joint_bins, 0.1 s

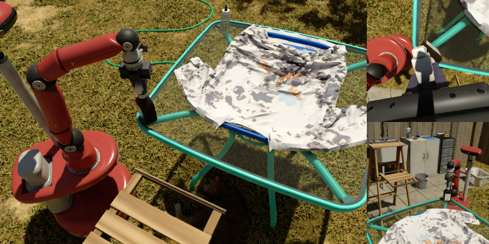R joints 3 0 -7 79 0 100 -77, 427 -64 879, 1 0 -100, 92 -39 1, 24. Torso joints 186. Camera 413 -899 1633, 13 63 -77, 96 -28 -7

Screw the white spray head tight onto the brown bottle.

128 128 128 129 128 127 144 0 128
